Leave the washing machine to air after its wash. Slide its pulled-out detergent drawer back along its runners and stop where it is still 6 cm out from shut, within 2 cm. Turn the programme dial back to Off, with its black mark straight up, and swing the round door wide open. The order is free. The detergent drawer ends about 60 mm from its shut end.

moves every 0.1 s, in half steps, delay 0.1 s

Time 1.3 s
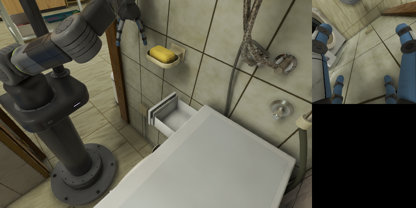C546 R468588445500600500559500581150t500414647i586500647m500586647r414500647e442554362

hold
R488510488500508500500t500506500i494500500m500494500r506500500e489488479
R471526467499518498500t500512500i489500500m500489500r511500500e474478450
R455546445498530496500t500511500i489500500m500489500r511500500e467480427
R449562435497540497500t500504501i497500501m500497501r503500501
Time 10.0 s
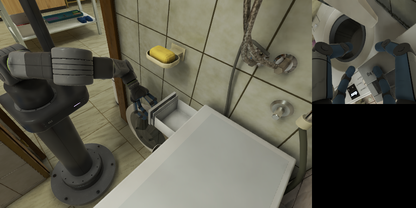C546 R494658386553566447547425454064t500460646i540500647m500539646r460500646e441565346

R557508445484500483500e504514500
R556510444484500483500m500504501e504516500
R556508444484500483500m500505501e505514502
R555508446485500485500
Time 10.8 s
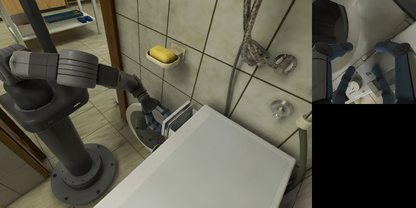C546 R511660369563545437532411468062t500460646i540500646m500538646r460500646e443569348

Rm500507501
hold
Rm500508501
hold
R496498495497498499500
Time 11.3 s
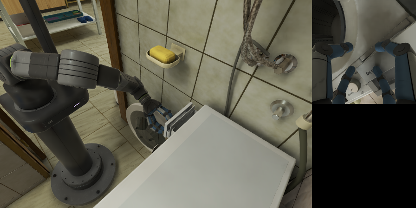C546 R512660368564544436531410469064t500460646i540500646m500540646r460500646e443570348

R485494491495498498500
R466486482488498497500
R447478472480496493500m499505501
R436472457473494492500m500500501e490480491
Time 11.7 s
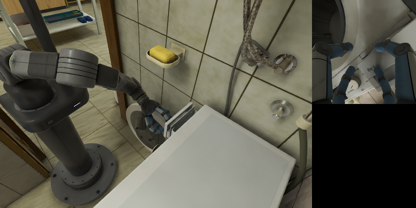C546 R509658366565540435530408473070t500460646i540500646m500545647r460500646e442569348

R434466441465494493500m500496499e489478489
R437464427458494494500m500495499e489478489
R440464419456494495500m500496499
R446464414455494495500
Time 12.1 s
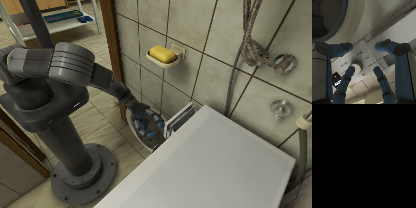C546 R499652356569524432527404493067t500460646i540500646m500542647r460500646e441565346

R456466410455494495500
R479472409459494496500
R509482414471496497500
R530490427480498498500
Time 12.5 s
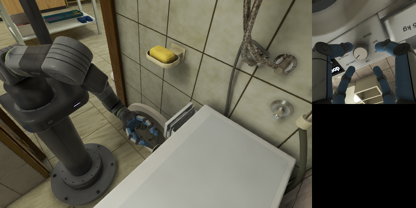C546 R493647341572505431524405518065t500460646i540500646m500541647r460500646e439561345

R535496444
R528500464494500500500e495504489
hold
hold
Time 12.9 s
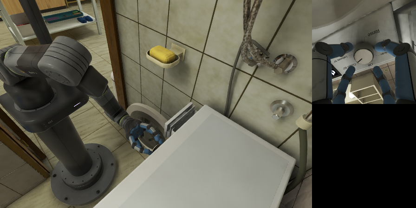C546 R498646332572500431524406525065t500460646i540500646m500541647r460500646e438561344

hold
hold
R504500494t500502500i498500500m500497500r502500500
R509500490t500504500i495500500m500495500r504500500
R512498486m500495500r504500500
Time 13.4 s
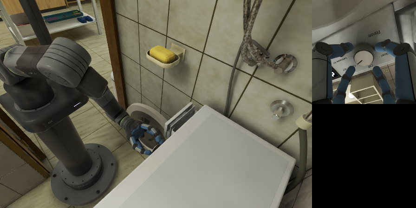C546 R498646332572500431524406525063t500461646i539500646m500540647r461500646e438561343

R511498489t500504500i495500500m500495500r504500500
R509498492t500504500i495500500m500495500r504500500
R508500492t500504500i495500500m500495500r504500500
R507500495t500504500i495500500m500495500r504500500
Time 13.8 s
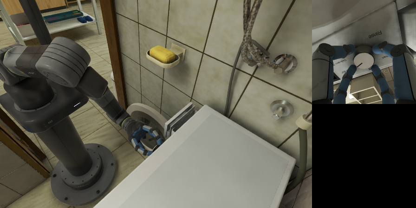C546 R500646330572500431524406525052t500466646i533500646m500534647r465500646e438561343

R505500496t500504500i495500500m500495500r504500500
Rt500504500i501500500m500498500r504500500
R503500497498500501500t500504499i493500498m500493498r506500498
R503500497488500512500t500514494i478500490m500477490r522500491
R503500497473500524500t500524488i464500480m500464480r534500481
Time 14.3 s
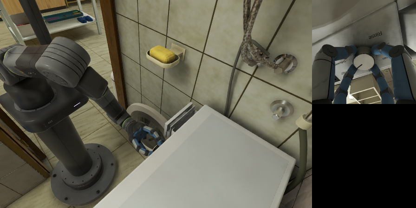C546 R501646329572500431524406525046t500469647i531500646m500531647r469500646e438561343

R501498497453500544500t500527486i461500477m501460476r538500478
R501498497436500560500m501461477
R500498500421500575500i463498478r537501479e517480560
R500498500411502583500e517482565
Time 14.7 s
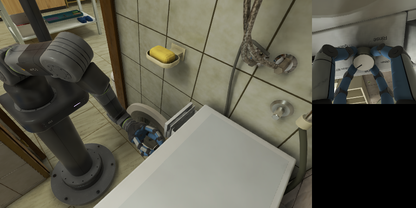C546 R501646329573500431542420544042t500471645i528501645m499529646r470499645e440559348

R500498500410502586500m502462478r537502479e515484565
R502498499416500579500e513486562
R502498499430500566500
R502498499448500550500
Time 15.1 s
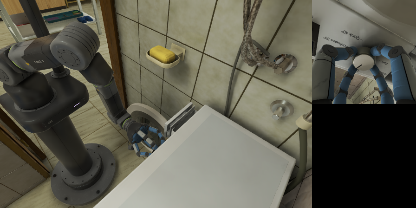C546 R501646329572500431567476570042t500471645i528501645m499529646r470499645e442556359

R502498499468500531500
hold
R502498499493500505500
Rm503462478r537503479
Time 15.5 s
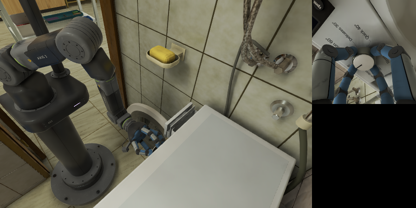C546 R501646329572500431569509572042t500471645i528501645m499529646r470499645e443555364

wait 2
R500498500t500513495i480498492m502479491r520502492
R497498503t500499500i499500500m500499500r501500500
R491498510i501500500m500501500r499500500
R483498516t500499500i501500500m500501500r499500500
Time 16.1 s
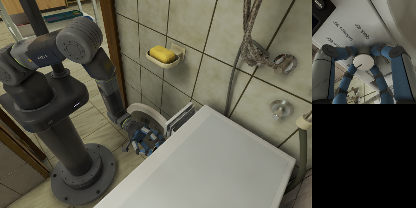C546 R501646329572500431569510572045t500470646i530501646m499530646r469499646e443555364

R472496527503500503500t500499500i500500499m500501500r498500500
R462492533508500508500t500497500i501500499m500502500r497500500
R457484536514500513500t500491500i509500500m500509500r491500500
R452476535519500520500t500485501i515499501m501515500r486501501
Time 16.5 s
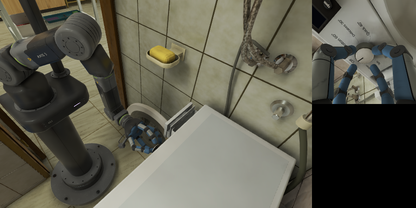C546 R496645334572503431569509572049t500467646i532501646m499532646r467499646e442553366

R450470536524500527500t500487501i514499501m501514500r487501501
R450466536527500528500e426394494
R451468534527500528500r495500500
R458472529523500523500i502500500r498500500
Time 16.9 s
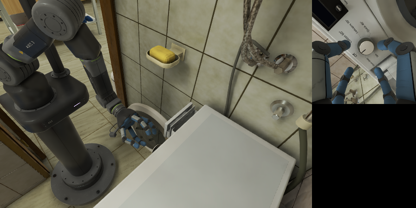C546 R488640340570523433567509573077t500453647i546500647m500547647r454500647e434539366

R468478522517500519500t500499500
R478486516512500512500
R487492510508500508500
hold
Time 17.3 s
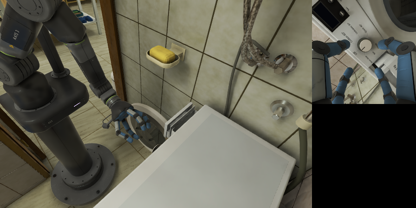C546 R483637343567536436566509574079t500452647i547500647m500547646r453500647e424527366

R498498501
hold
hold
hold
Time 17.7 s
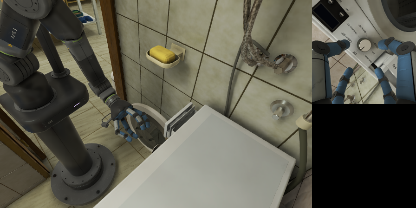C546 R482637344567537436566509574079t500452647i547500647m500547646r453500647e422526366

hold
hold
hold
hold
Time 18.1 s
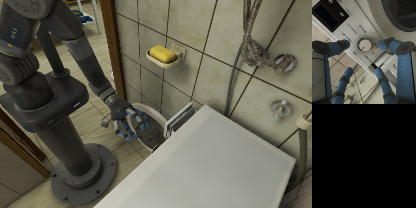C546 R482637344567537436566509574079t500452647i547500647m500547646r453500647e422526366

hold
hold
hold
hold
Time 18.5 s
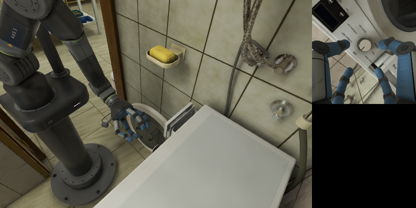C546 R482637344567537436566509574079t500452647i547500647m500547646r453500647e422526366

done
